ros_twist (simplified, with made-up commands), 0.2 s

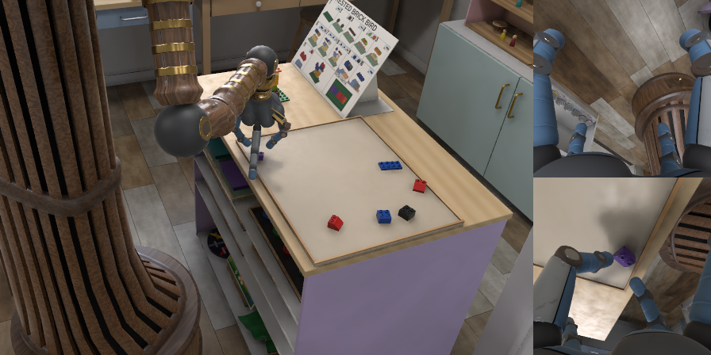R 356 -335 843, 15 6 -99, -37 93 0, 42, tips 0 -31 179, 146 0 158, 0 31 179, -144 0 159. L 429 492 641, 0 0 -100, 85 -53 0, 195, tips 0 110 179, 110 0 179, 0 -110 179, -110 0 179. Base. Camera -848 -930 1787, 71 33 -62, 46 -89 5

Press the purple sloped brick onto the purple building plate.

right_twist: {linear: {x: -0.001, y: -0.001, z: -0.092}, angular: {x: 0.00, y: 0.00, z: 0.00}}
right_gripper: {position: 0.042}
right_thumb: {thumb_x: 0.000, thumb_y: 0.000, thumb_z: 0.000}
right_index: {index_x: 0.000, index_y: 0.000, index_z: 0.000}
right_middle: {middle_x: 0.000, middle_y: 0.000, middle_z: 0.000}
right_ring: {ring_x: 0.000, ring_y: 0.000, ring_z: 0.000}
left_twist: {linear: {x: 0.000, y: 0.000, z: 0.000}, angular: {x: 0.00, y: 0.00, z: 0.00}}
left_gripper: {position: 0.195}
left_thumb: {thumb_x: 0.000, thumb_y: 0.000, thumb_z: 0.000}
left_index: {index_x: 0.000, index_y: 0.000, index_z: 0.000}
left_middle: {middle_x: 0.000, middle_y: 0.000, middle_z: 0.000}
left_ring: {ring_x: 0.000, ring_y: 0.000, ring_z: 0.000}
cmd_vel: {linear: {x: 0.000, y: 0.000}, angular: {z: 0.00}}
